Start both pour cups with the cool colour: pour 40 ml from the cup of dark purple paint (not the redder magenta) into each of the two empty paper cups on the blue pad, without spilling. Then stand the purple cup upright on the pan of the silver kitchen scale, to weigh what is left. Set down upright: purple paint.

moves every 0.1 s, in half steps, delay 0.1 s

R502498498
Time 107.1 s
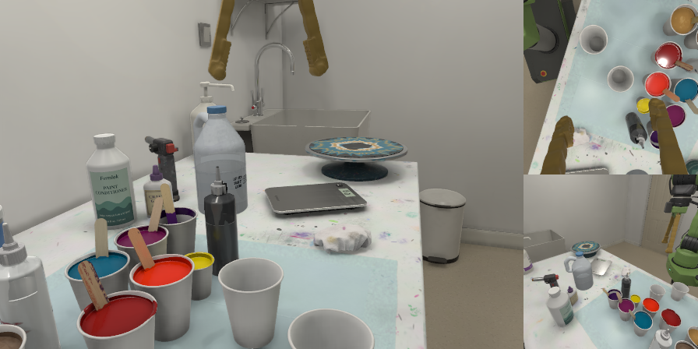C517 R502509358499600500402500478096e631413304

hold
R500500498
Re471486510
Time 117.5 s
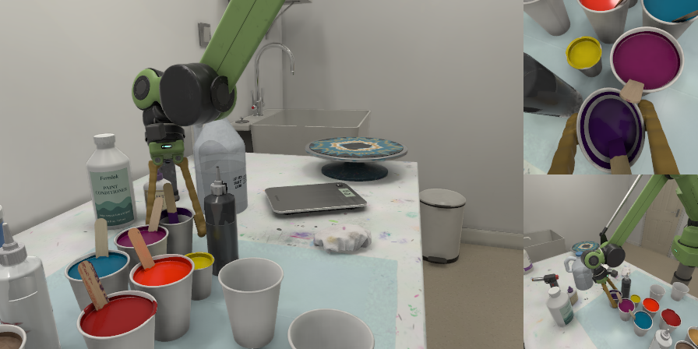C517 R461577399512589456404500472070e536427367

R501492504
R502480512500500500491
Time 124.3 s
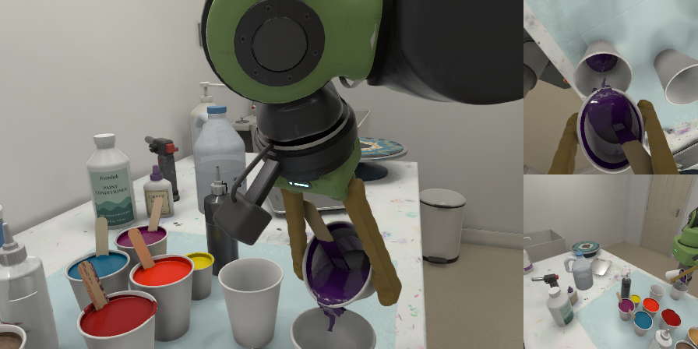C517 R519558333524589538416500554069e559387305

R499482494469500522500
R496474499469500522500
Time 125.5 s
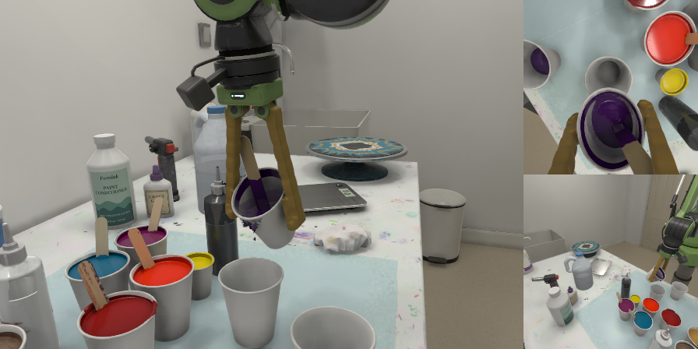C517 R498552360506599510413500550069e570382324

hold
R499498496
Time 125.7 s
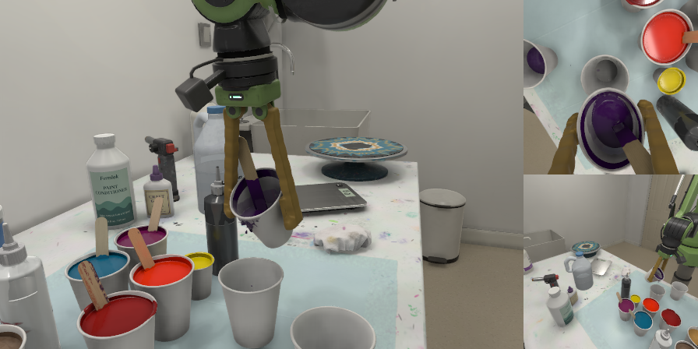C517 R498552361506599510413500550069e570382325

hold
hold
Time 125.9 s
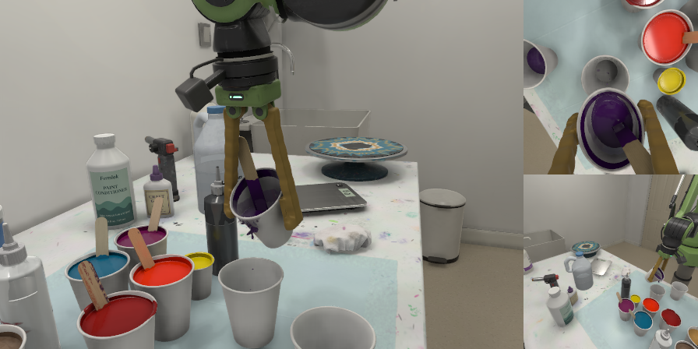C517 R498552361506599510413500550069e570382325

R499498496
R499500496
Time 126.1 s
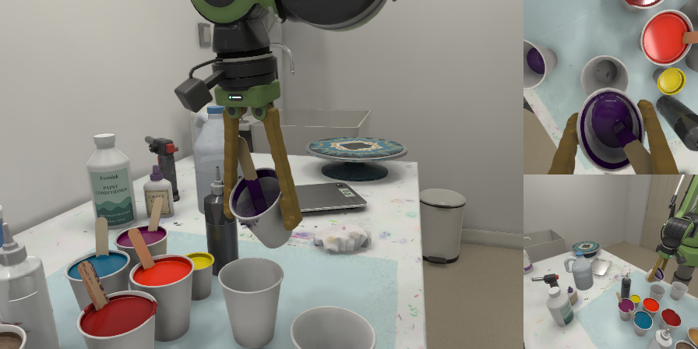C517 R498552361506599510413500550069e570382325

hold
hold
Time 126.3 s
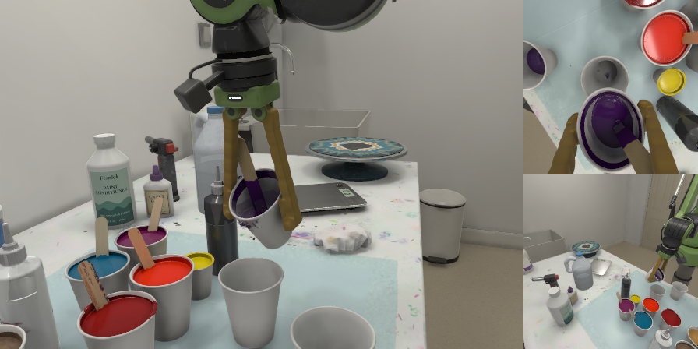C517 R498553360506599510413500550069e569382325

hold
R502500498504500497500
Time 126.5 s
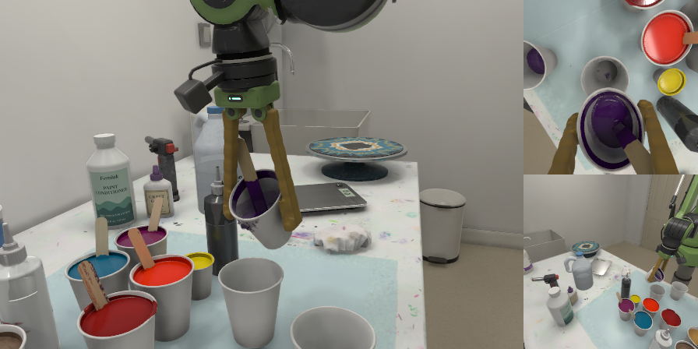C517 R498553360506599510413500550069e569383325

R502506498509500495500
R502514498519500489500
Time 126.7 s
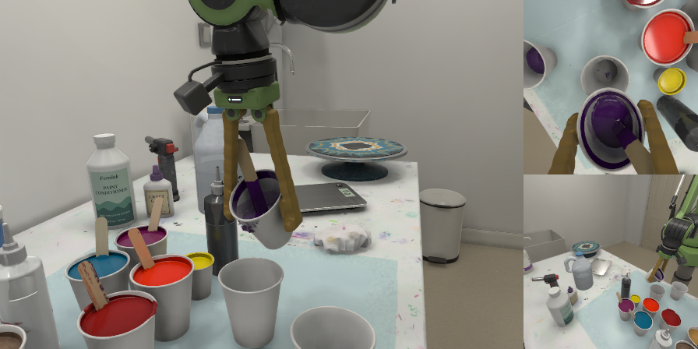C517 R498553360507599512413500550069e569383325

R502518500526500486500
R502518500530500484500
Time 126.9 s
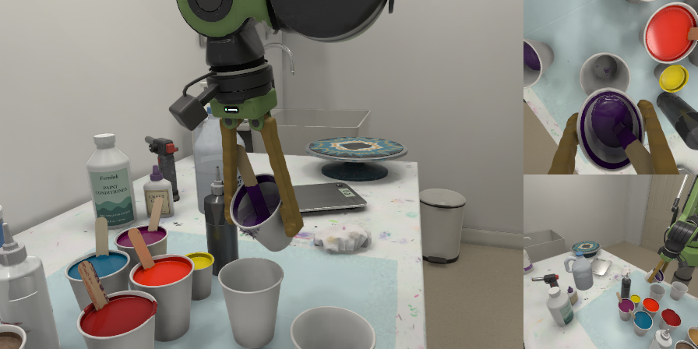C517 R498555360511598519413500550069e566384324

R502514500530500482500
R500506500532500480500
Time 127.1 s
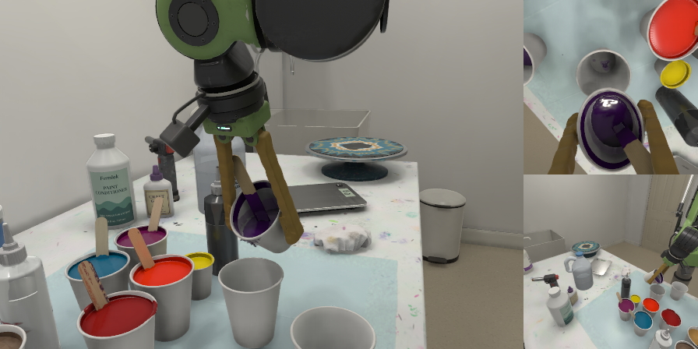C517 R499557361516594530413499550069e561387322

R500500498532500480500
R499494496530500482500
